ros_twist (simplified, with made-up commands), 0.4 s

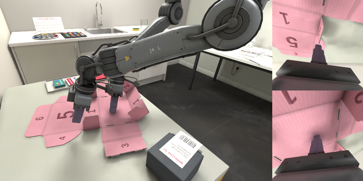R 350 -1 17, 20 32 -93, -5 95 31, 0. L 485 96 70, 34 2 -94, -6 100 0, 0. Base. Camera 379 541 441, -21 -83 -51, -98 22 4

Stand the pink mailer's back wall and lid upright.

right_twist: {linear: {x: 0.000, y: 0.000, z: 0.000}, angular: {x: 0.00, y: 0.00, z: 0.00}}
right_gripper: {position: 0.000}
left_twist: {linear: {x: -0.045, y: -0.005, z: 0.011}, angular: {x: 0.00, y: 0.00, z: -0.03}}
left_gripper: {position: 0.000}
cmd_vel: {linear: {x: 0.000, y: 0.000}, angular: {z: 0.000}}
